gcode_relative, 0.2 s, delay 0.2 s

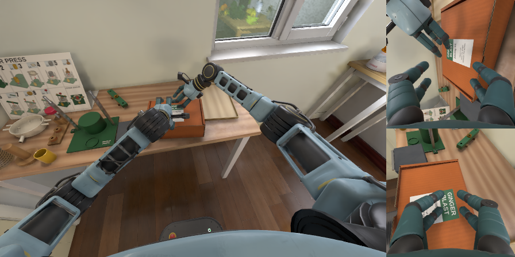R 649 -10 136, 21 68 -70, 96 -26 4, 22, tips 19 -19 131, 19 19 131, -19 25 132, -19 -23 131. L 535 35 174, 80 -10 -59, -59 3 -80, 79, tips 19 48 131, 19 -47 131, -19 -47 131, -19 48 131. Base. Camera 130 -12 565, 61 -9 -78, -15 -99 0

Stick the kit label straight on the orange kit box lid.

T1 G91 G1 X-0.1 Y-0.4 Z-11.4 A0.0 B0.0 C0.0 S22.0
T1 M100 (middle) 0.0 -1.0 0.5
T1 M100 (ring) 0.0 1.2 0.8
T2 G91 G1 X9.3 Y35.1 Z8.5 A-5.8 B1.6 C-1.8 S79.2
